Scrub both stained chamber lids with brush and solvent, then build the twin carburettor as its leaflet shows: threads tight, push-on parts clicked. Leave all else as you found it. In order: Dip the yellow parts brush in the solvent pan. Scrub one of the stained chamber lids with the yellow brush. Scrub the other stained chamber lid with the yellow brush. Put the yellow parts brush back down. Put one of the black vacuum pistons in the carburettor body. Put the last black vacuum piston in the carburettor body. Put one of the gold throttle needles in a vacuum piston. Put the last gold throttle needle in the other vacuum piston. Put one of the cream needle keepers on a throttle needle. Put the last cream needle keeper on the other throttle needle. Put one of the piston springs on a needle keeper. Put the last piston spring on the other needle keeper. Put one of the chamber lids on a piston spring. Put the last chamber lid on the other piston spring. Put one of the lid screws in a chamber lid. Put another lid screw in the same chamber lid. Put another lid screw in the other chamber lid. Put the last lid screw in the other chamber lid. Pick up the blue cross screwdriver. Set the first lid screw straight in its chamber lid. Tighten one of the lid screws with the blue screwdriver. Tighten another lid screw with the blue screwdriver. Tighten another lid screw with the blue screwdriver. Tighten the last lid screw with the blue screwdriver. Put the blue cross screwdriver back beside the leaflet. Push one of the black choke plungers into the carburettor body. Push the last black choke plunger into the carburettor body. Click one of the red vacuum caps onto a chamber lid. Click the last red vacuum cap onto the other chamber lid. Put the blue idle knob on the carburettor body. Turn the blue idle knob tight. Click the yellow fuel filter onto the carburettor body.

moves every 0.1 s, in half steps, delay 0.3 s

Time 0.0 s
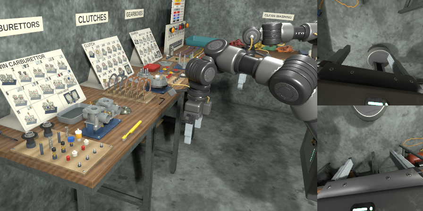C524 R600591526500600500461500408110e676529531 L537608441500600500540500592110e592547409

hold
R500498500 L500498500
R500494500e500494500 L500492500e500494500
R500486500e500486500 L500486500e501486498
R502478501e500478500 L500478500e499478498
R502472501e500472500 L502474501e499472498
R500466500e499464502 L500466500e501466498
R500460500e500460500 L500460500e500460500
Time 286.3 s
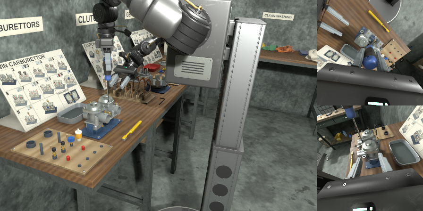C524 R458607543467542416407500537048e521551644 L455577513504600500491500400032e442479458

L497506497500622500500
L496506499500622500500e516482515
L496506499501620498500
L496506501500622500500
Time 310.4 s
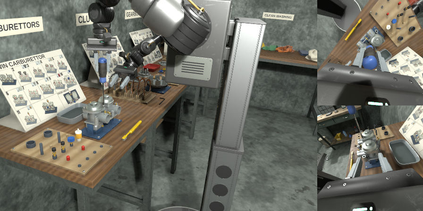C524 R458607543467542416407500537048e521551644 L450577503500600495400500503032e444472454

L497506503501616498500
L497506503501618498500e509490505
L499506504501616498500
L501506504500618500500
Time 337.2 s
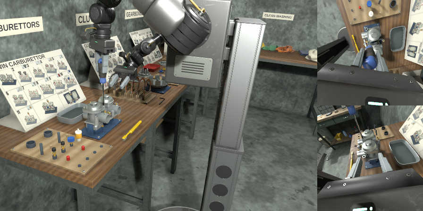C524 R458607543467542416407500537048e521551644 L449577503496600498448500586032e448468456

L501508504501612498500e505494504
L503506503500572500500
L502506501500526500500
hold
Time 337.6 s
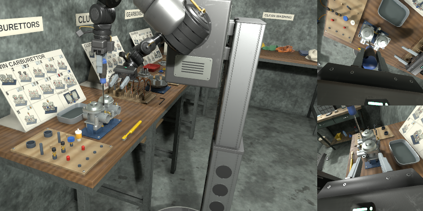C524 R458607543467542416407500537048e521551644 L449577505496600501532500595032e449466456

L500506500501500498500
hold
L500506500501498498500
L501498498501486498500
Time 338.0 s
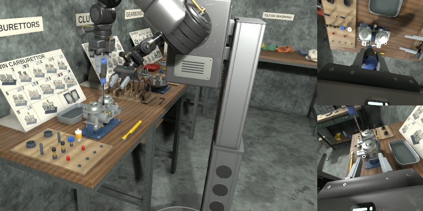C524 R458607543467542416407500537048e521551644 L449577505495600502543500590032e449466456

L501490498501468498500
L499490498501432498500
L499494496500400500500
L502498494498386499500e497508503
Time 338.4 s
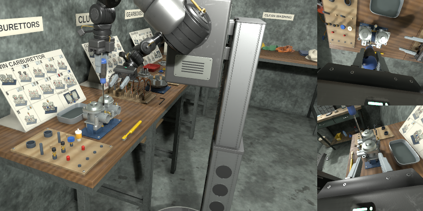C524 R457607543467542416407500537048e521551644 L449577505496600502533500594032e449466455

L502500494500382500500
L502500494500382500500
L504500495500384500500e490510497
L504500495500382500500
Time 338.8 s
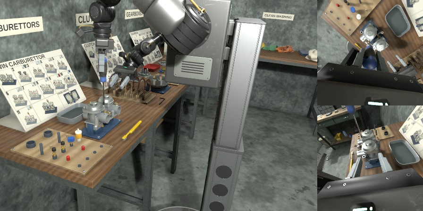C524 R458607543467542416407500537048e521551644 L449576504496600498457500590032e448468455

L505500497500384500500
L507500498500382500500e489514495
L506500500500384500500
L506498500500384500500
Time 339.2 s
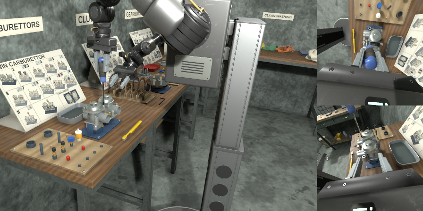C524 R458607543467542416407500537048e521551644 L450576503499600496404500527032e445471454

L506500502498384499500
L506500502498382499500e488516490
L503500503500382500500
L503498505500384500500
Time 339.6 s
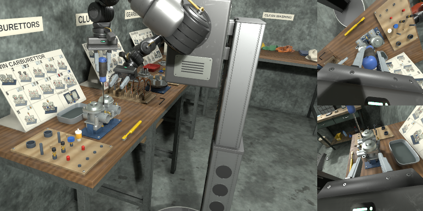C524 R458607543467542416407500537048e521551644 L451576503503600496416500445032e442474452

L503500505500384500500e489514488
L501500504500382500500
L501500504500382500500
L498500506500384500500e492514493
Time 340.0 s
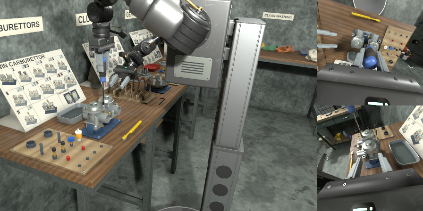C524 R457607543467542416407500537048e521551644 L452576504505600500487500401032e440478449

L498500506500382500500
L496498505500384500500
L497500503500390500500e494510498
L498504499500430500500
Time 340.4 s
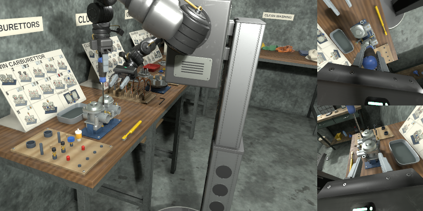C524 R457607543467542416407500537048e521551644 L452576505503600503566500425032e438481447

L500508500500472500500
L500508500
L500508500
L500506500500500500500
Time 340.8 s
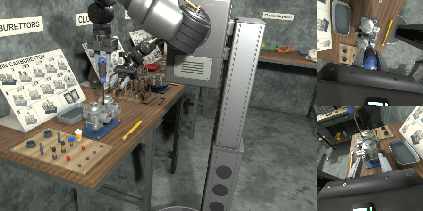C524 R457607543467542416407500537048e521551644 L451577505501600504595500468032e437483447

hold
hold
hold
L502508499500548500500
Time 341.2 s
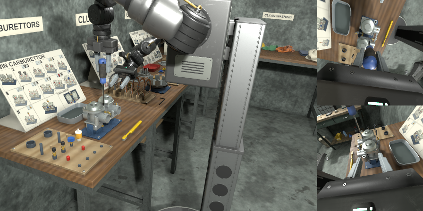C524 R458607543467542416407500537048e521551644 L451577506501600504595500469032e437483448

L505508497500598500500e503494503
L504508495500622500500e507490506
L504508495500622500500e506490508
L502508494500622500500e507490510
L500508494500624500500e509488513
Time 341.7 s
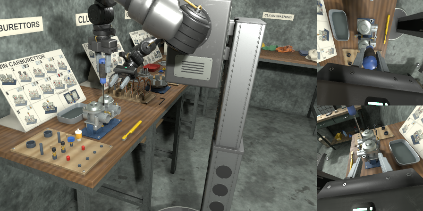C524 R458607543467542416407500537048e521551644 L452577505503600503573500431032e438482448

L500508494500624500500e509488511
L498508493500622500500e511488514
L498508493500624500500e511488514
L495510494500622500500e510488515
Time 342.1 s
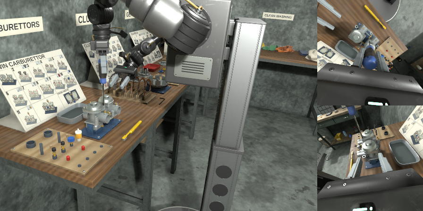C524 R458607543467542416407500537048e521551644 L452577504504600500493500400032e440478450

L495510496500622500500e512486516
L492510498500622500500e513488514
L492510498500622500500e511488512
L494510500501622498500e509490511
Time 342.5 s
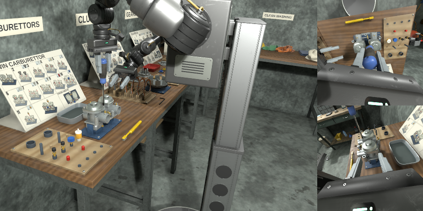C524 R458607543467542416407500537048e521551644 L452577503502600496419500442032e443474453

L493510502500624500500e509490511
L495510503500624500500e510490509
L494510505501622498500e508492507
L496510505501620498500e507492506
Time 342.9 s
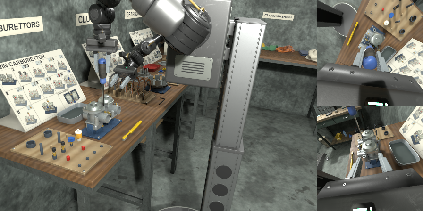C524 R458607543467542416407500537048e521551644 L450577503499600496403500525032e446471455

L498510506501622498500e505494504
L498510506501624498500e504496501
L500510506501624498500e504498501
L503510505501614498500e501498502
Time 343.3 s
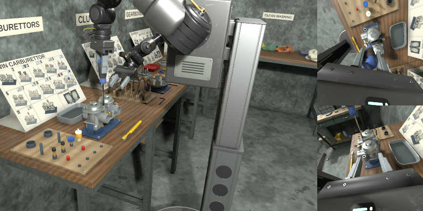C524 R458607543467542416407500537048e521551644 L449578503496600498457500590032e448468456

L501510502500572500500
L502510501501532498500
L500510500
hold
